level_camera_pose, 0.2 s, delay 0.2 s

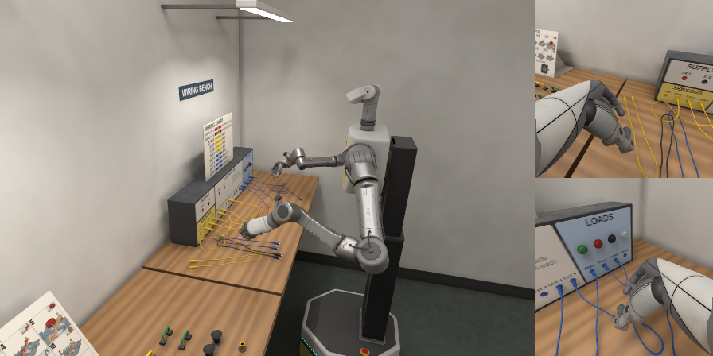R 55 814 2066, -52 80 -30, -39 9 92, 12, tips 16 31 123, 18 71 124, 7 47 80, -11 43 71. L -55 749 1231, -21 80 57, 94 0 34, 13, tips 16 -31 122, 18 -71 123, 6 -47 80, -11 -43 71. Base. Camera 932, 1 37 93, 100 -2 0
R514704767448580470461509592012t500500500i500500500m500500500r500500500 L486687558479580557594500534013t500500500i500500500m500500500r500500500 B500500500

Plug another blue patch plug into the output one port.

R540702762466580450422506563012m499500500 L486687558479580557594500534012i500501500
